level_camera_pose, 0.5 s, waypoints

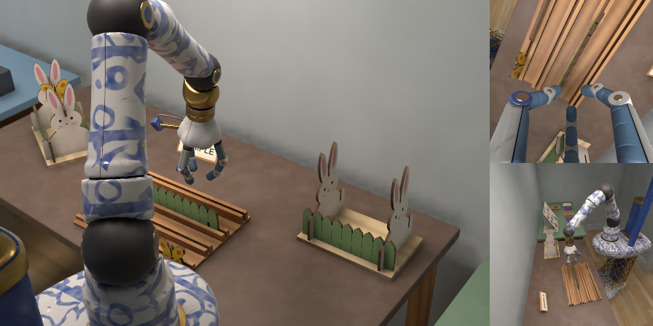R -137 816 1187, -12 99 4, 58 3 81, 36, tips 0 -26 146, 23 13 146, -22 13 146. Base. Camera 1765, -2 56 83, 100 4 0
R466704547488599504558503581036t500500500i500500500m500500500 B500500500

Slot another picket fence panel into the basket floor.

R453713551488599505558503581036
